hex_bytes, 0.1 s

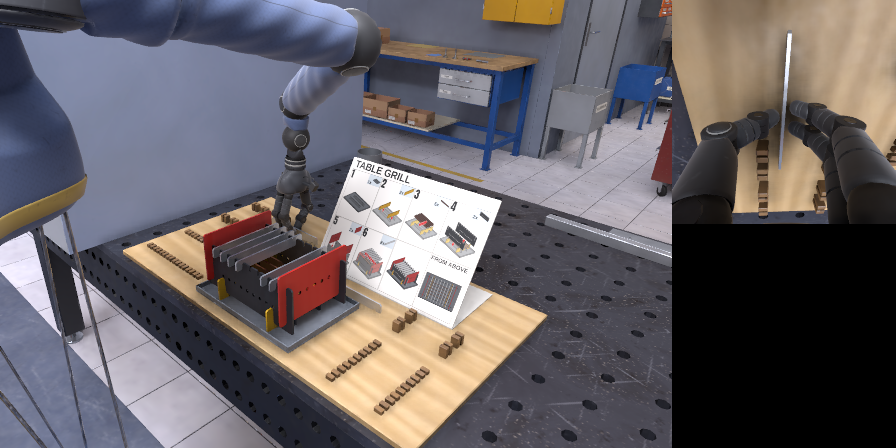R -112 680 1389, -4 100 -4, -68 -6 -73, 12, tips 0 -18 177, 15 17 178, -15 17 178. Base. Camera 725, 1 44 90, 100 -2 0

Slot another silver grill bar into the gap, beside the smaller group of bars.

800800800800800800FB080080D800800800800800800800800800800
